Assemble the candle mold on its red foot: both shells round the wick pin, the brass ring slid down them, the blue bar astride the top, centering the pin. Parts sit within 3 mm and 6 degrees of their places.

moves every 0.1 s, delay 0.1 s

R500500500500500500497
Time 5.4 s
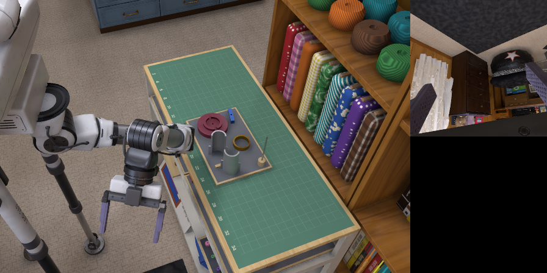C550 R460707355483574435598513488110e482733449

R505501505501501498500
R512503514503503496493e498494514
R522505525506505492500e496482533
R531507534508507489494e493475544
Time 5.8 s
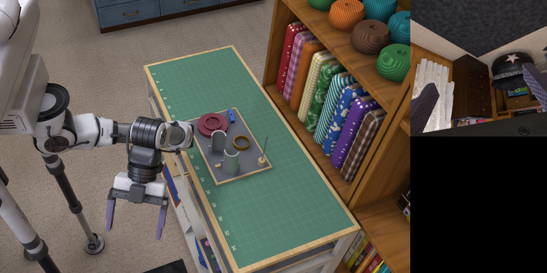C550 R463708358484576437599509486103e482732452

R537508540509509488500e489468549
R538509543510510488495e484463553
R538508543511510488500e483462547
R538508543511510488495e482465539
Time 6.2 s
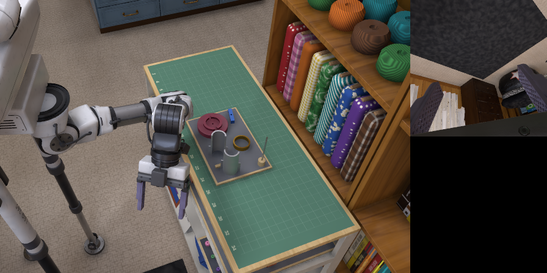C550 R478711375491586450596495473092e477720471

R538508542511510488500e481466534
R539508543511510488495e480466530
R538507543512510489500e481469526
R538508543512511490495e482468522
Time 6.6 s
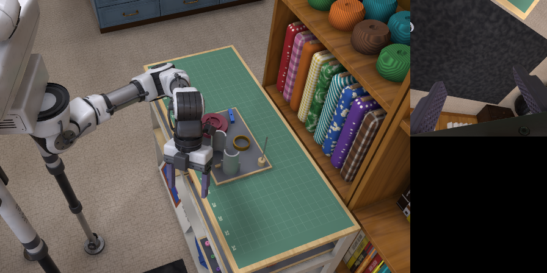C550 R494714392500593464589484458082e470706486

R538508543512511490500e485474515
R539507543512511491495e485475514
R539506543512511491500e487475510
R538506543513511491495e490480507
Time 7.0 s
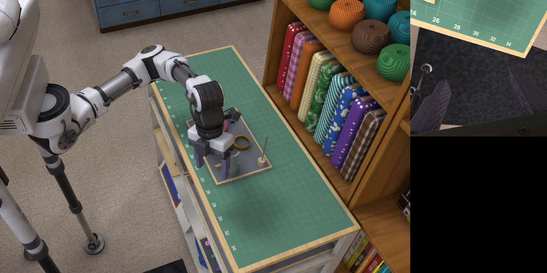C550 R509717410507598480579482442072e463695493

R537507542513512492500e494490504
R538507542513512492495
R539507542514511493500
R539507543514511493495
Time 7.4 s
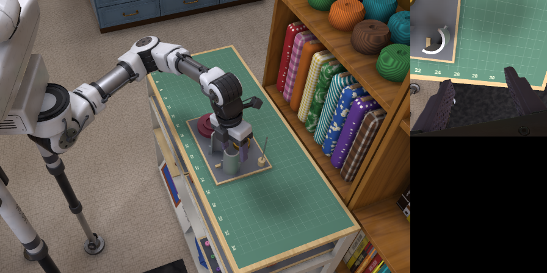C550 R525720428517599496566486426062e460689496

R538506541514511494500e499493500
R537505540514511494500e500492499
R531504534512509495500e500493499
R524504525508506497500
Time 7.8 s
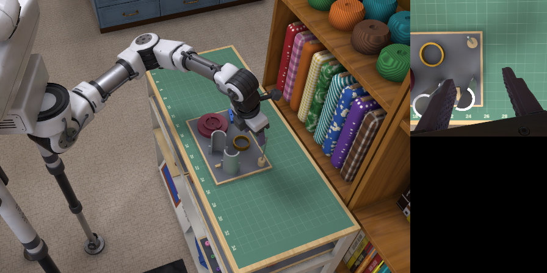C550 R540722445525596512553497416057e459686496

R514502515504503498500
R506501505
hold
hold
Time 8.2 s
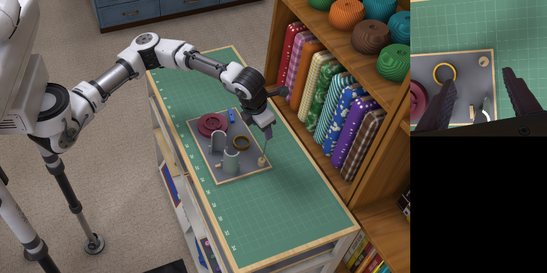C550 R545723450527595516550500413057e460686495

hold
hold
R502509500500500500481
R505519501500500500470
R507527502
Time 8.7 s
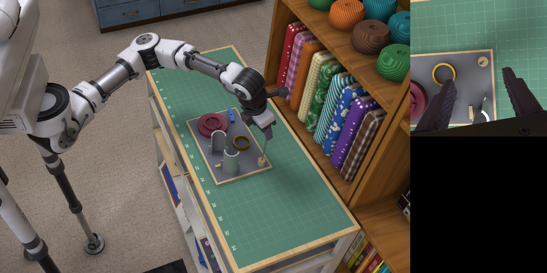C550 R545724450527595516550500413057e460686495

R508529503500500500470
R507527503
R506522503e502508499
R503512502
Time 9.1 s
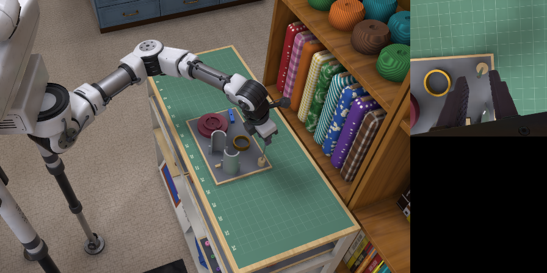C550 R548736451527595516550500413026e461693495

hold
R500500500
R500500500500500500474
hold
hold
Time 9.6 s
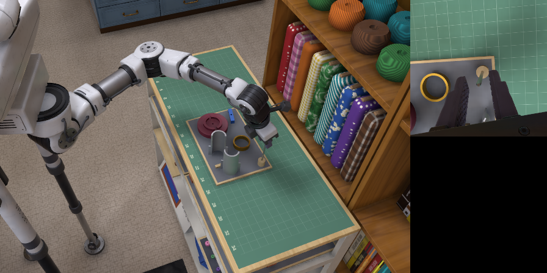C550 R549739452527595516550500413026e461693495

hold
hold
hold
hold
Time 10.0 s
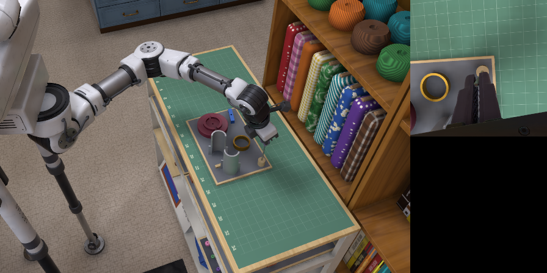C550 R549739452527595516550500413004e461693495

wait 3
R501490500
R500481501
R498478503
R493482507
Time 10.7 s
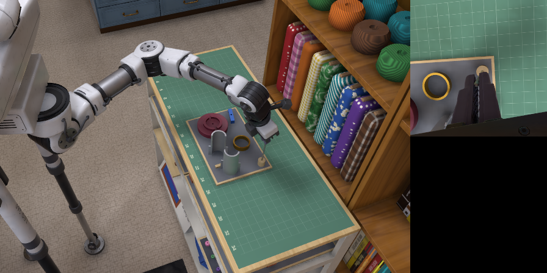C550 R549735452527595516550500413004e461692495

R483488517
R472492528500499500500
R465496535e460498527
R462499538500499500500
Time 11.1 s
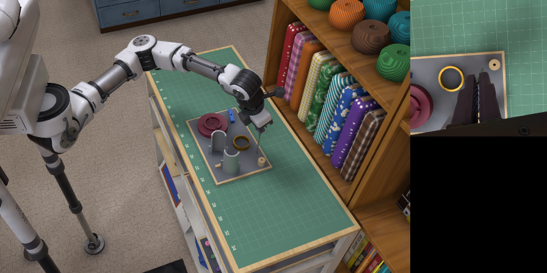C550 R543729458528595516550500414004e454690500

R461501539
R461501539500499500500
R461501538
R461501538501499500500
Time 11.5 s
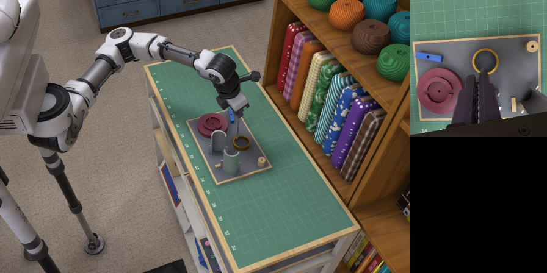C550 R527729474528594516551500414004e435692511

R464501536e453502512
R468502532500499500500
R478505522
R488509512
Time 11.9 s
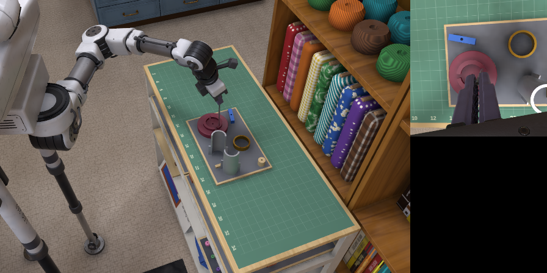C550 R512730489529594518552500415004e416694516

R495508505
hold
hold
hold
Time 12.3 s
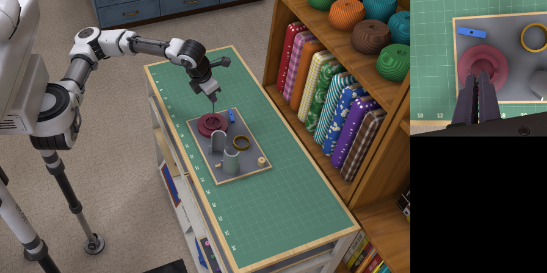C550 R509732492529594517552500415004e411696517

R500499500500500501500
R500497500500500502500
R501496500500500502500
R501497500499500502500
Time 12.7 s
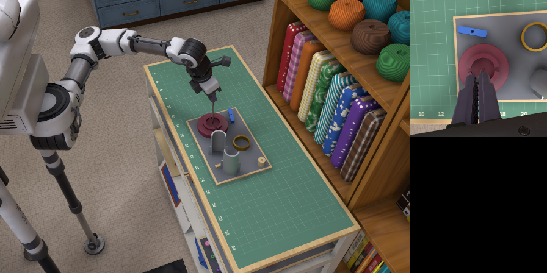C550 R509731492527595517552501415004e411695517

hold
hold
hold
R500501500
R500503500500500499500
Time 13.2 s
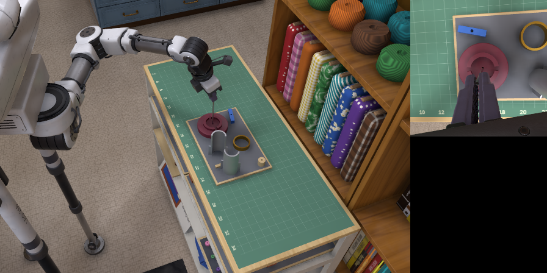C550 R509731492526595516552500415004e412695517

R500505500
R500505500
R500505500
R500505500
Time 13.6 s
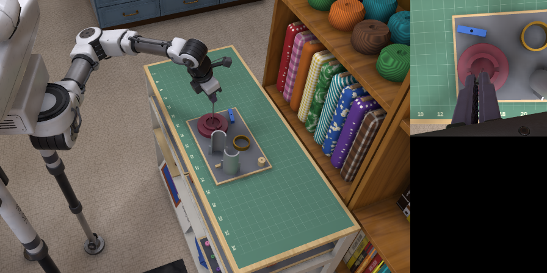C550 R509733492527595517552500415004e412696517

R500505500
R500505500
R500505500
R500505500
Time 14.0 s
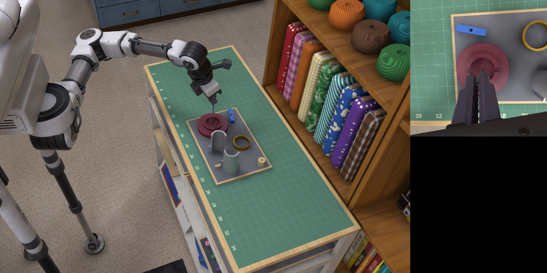C550 R509735492527595516552500415004e412697517

R500504500
R500500500
hold
hold
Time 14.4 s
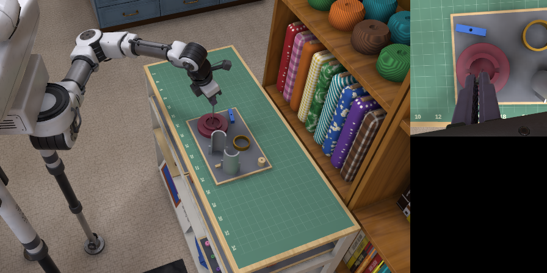C550 R509736492527595517552500415004e412698517

hold
hold
hold
R500500500500500500523
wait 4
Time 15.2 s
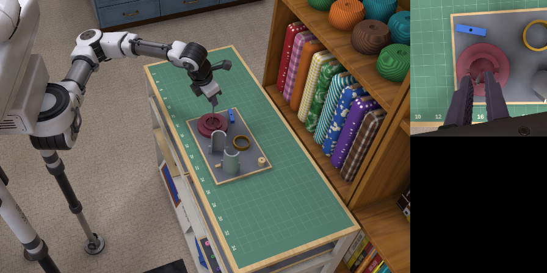C550 R509736492527595516552500415022e412698517

hold
hold
hold
hold
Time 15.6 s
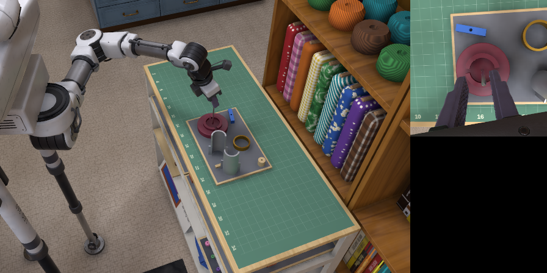C550 R509736492527595516552500415027e412698517

R500490500
R500481499
R500479497500498500500
R502484493500496500507
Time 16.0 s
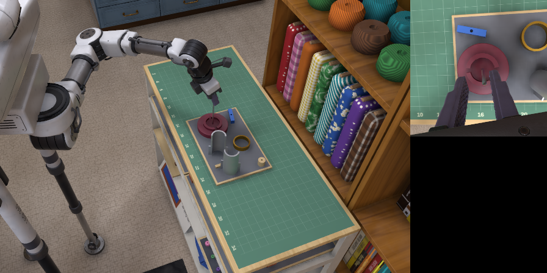C550 R509732492527595516552500415027e412696517

R505490483500491500500
R508495473501486500514
R510500465501483500500e533488493
R510503462500482499521e535485490
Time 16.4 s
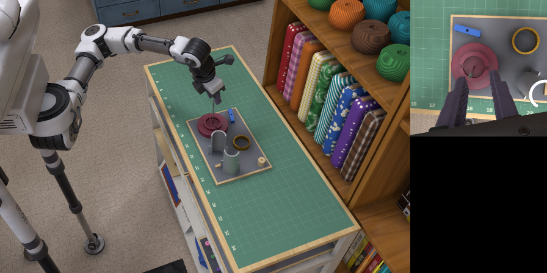C550 R511727486525595520562500422027e419692515

R510504460500482499500e535476487
R510504460500482500507e537475484
R510504461500481500500e539478481
R510505461500481500506e538476478
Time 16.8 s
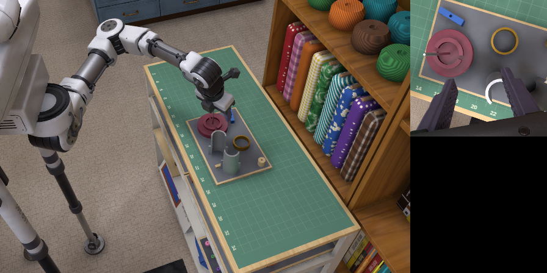C550 R515728470519595526580500440055e434684510

R510507461500481500500e539480475
R510508461501482500507e539490475
R510511463500482499500e537501476
R509514468500484499500e533505477
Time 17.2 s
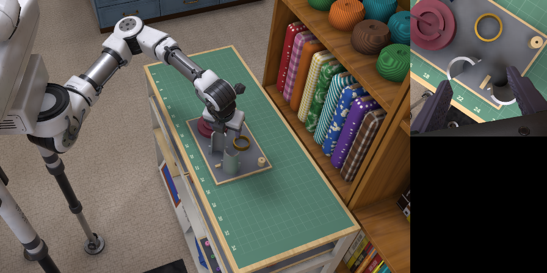C550 R519731453511595531593501464068e450676500

R506515477500488500500e523507484
R503515487500494500500e514506490
R501509495
R500504498
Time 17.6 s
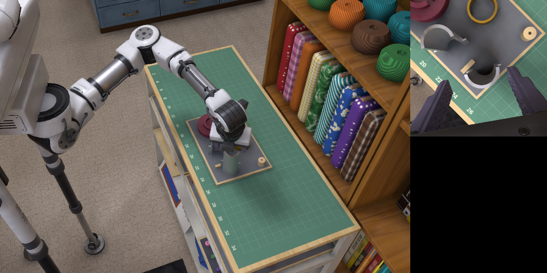C550 R522737443506594532598500481068e460679493

R500500500500500500500
R500500500
R500501501500500500497
R501507502499499500500
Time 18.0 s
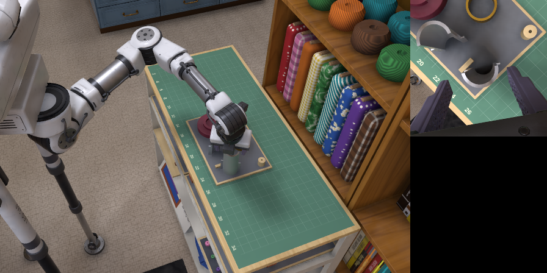C550 R522738443506594532598500481068e460679493

R503514505499499500495
R503520507
R502523508
R501521507
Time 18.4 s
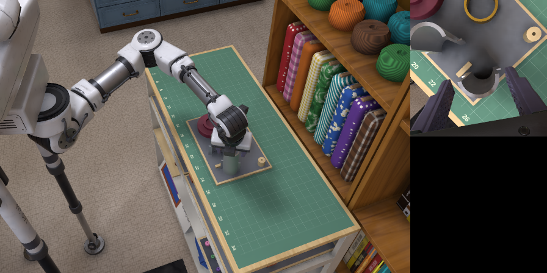C550 R523744445506595532598500482063e460682494

R501516505500499500500
R501509503
hold
hold
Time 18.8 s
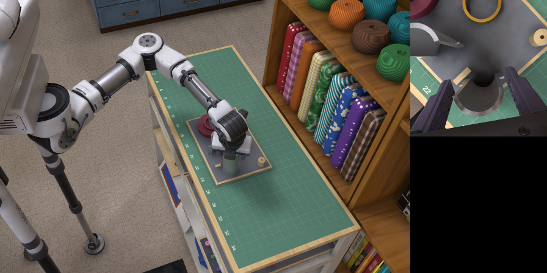C550 R523750447505595532599500483063e460686495

R500500500500500500478
hold
hold
hold
hold
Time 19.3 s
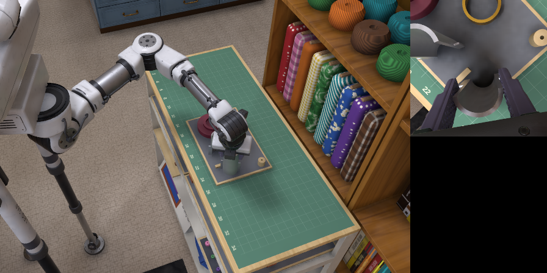C550 R523750447505595532599500483049e460686495

hold
hold
R500500500500500500490
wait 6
R498492500500502500500
R495485502500504500500e493490504
R485483507500508500500e482487512
R473487512500513500500e471489519
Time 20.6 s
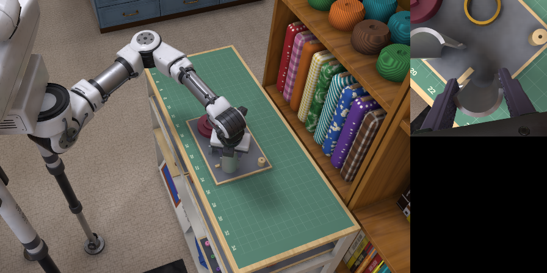C550 R522746447507595531598500479048e459684496

R463490516500517500500e460492525
R459491518500519501500e454495526
R459493520499519501500e447496526
R461494523499519501500
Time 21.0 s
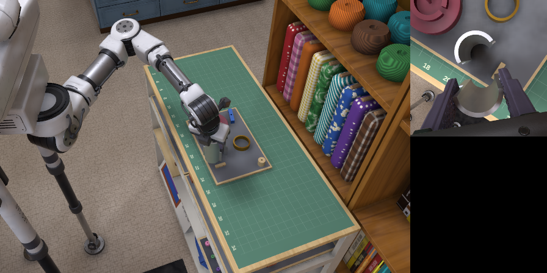C550 R507742454514595529590500456048e444681505

R467493530500519501500
R475492535500520501500
R488492541500520500500
R500492544500519500500e453507507
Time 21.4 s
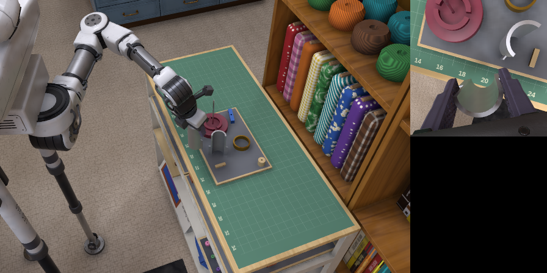C550 R495739467521595524574500432048e419681514

R511495544500519500500e466507504
R519498542500520500500
R526504537500520500500
R529508531500518500500
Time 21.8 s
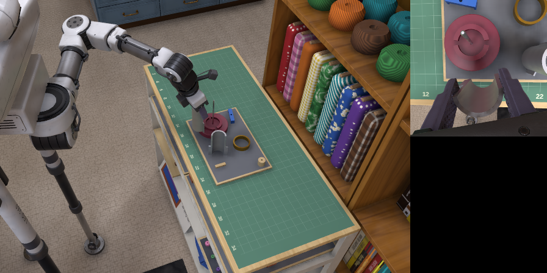C550 R500737485527595517552500415048e404685516

R527510521500513500500
R521509513501508499500
R512506505501504499500
hold
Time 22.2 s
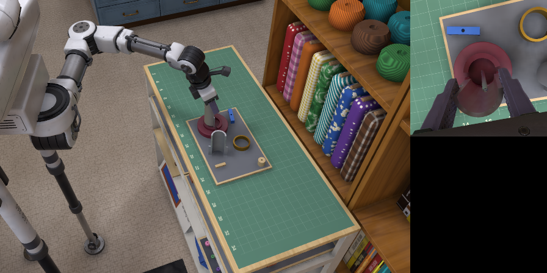C550 R510741493530595512537500407048e407690517

R500500500
hold
R500500500
R501502500
R502504500
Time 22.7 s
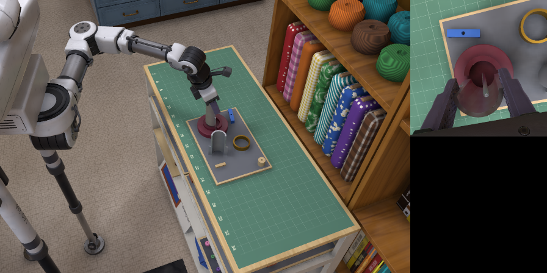C550 R510741493530595512537500407048e408691517

R502505500
R501505500
R499505500
R499505500499501500500
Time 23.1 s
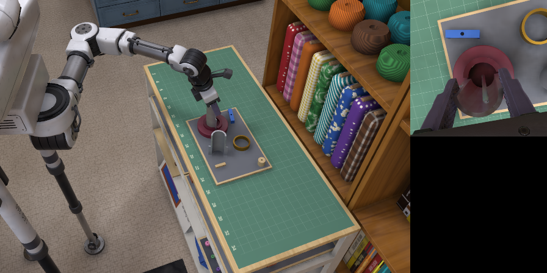C550 R511744493530595512537500407048e408692517

R499505500e498500500
R499505500500500500500
hold
R500500500
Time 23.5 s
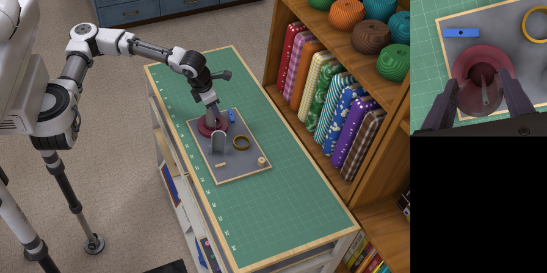C550 R510745493531594512536500407048e408692517

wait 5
R500500500500500500516
hold
hold
hold
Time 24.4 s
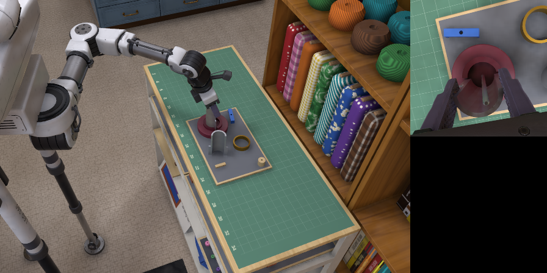C550 R510745493530595512537500407048e408692517

hold
hold
hold
hold
R500490500
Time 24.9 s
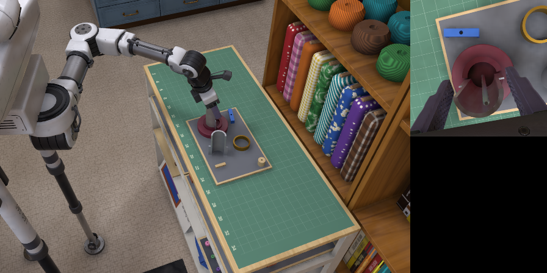C550 R511745493530595512537500407064e408692517

R500480500500499501500
R499471500499492502500
R499467500498484504500
R499466495497476506500e519471494
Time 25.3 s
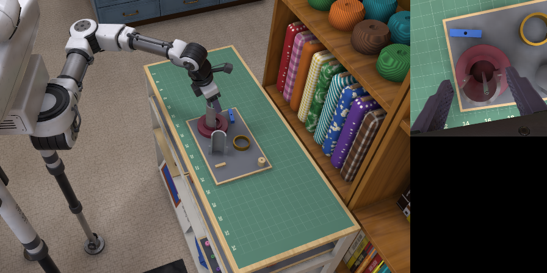C550 R510737493528595513543499410064e409688516

R500469488495472507503e524470492
R501480476494470507500e529478491
R503493466494468506500e533485490
R505503458493467506500e535492490
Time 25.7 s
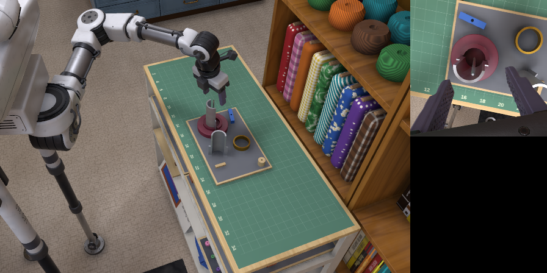C550 R510726486513598513575499434064e418678513

R505509456492466505504e534498490
R504515458491466504500e528504492
R504518463491468502500e521507494
R503519474493477501500
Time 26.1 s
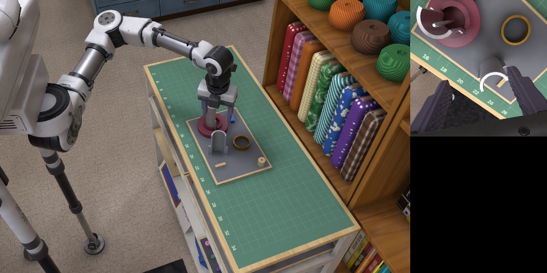C550 R512730469501600505597500476068e431676510

R502518486496486501500
R501512495498494500500
R500505499499498500500
hold
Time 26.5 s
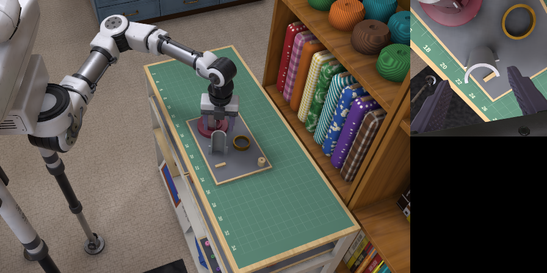C550 R513736463500600500600500494068e435680509

hold
R501507500500500500496
R502515500499499500495
R502522499
